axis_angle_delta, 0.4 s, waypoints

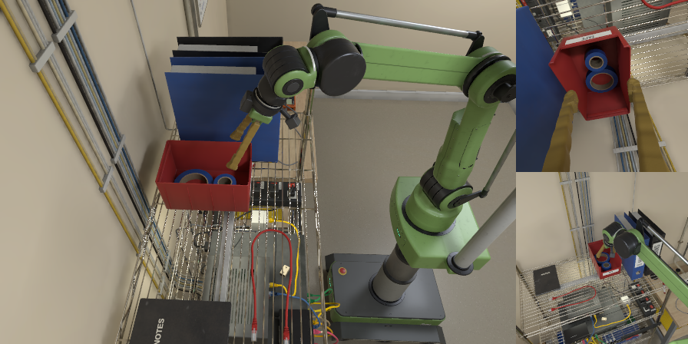R 770 212 1567, 44 0 -90, 0 100 0, 82. Camera 687 819 2223, 3 -63 -77, -100 -4 0

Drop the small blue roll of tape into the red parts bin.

position: -4.7 1.4 2.2; rotation: 0.02 -0.97 0.25 0.2
